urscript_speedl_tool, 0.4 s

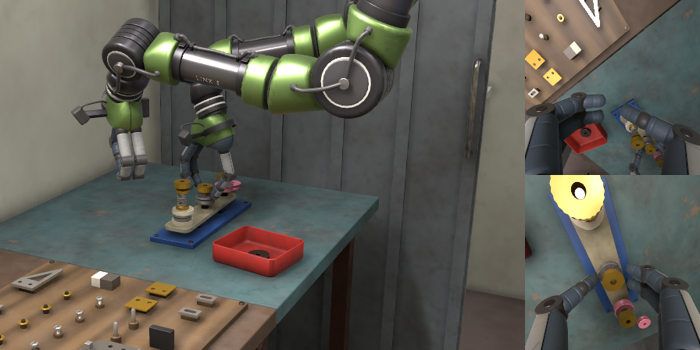R -102 484 1461, -15 98 11, -79 -18 58, 38, tips 0 -28 146, 12 27 147, -12 27 146. L -221 407 1266, 0 100 0, -41 0 91, 19, tips 0 19 130, 12 -17 130, -12 -17 131. Base. Camera 560, 1 30 95, 100 -2 0

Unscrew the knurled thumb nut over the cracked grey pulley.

speedl(in_tool([0.005, 0.002, 0.000, -0.01, -0.39, 2.21]), a=5) # right
rq_move(179) # right
set_thumb([0.000, 0.000, 0.000]) # right
set_index([0.000, 0.000, 0.000]) # right
set_middle([0.000, 0.000, 0.000]) # right
speedl(in_tool([0.000, 0.000, 0.000, 0.00, 0.00, 0.00]), a=5) # left
rq_move(217) # left
set_thumb([0.000, 0.000, 0.000]) # left
set_index([0.000, 0.000, 0.000]) # left
set_middle([0.000, 0.000, 0.000]) # left
set_base([0.000, 0.000, 0.000])
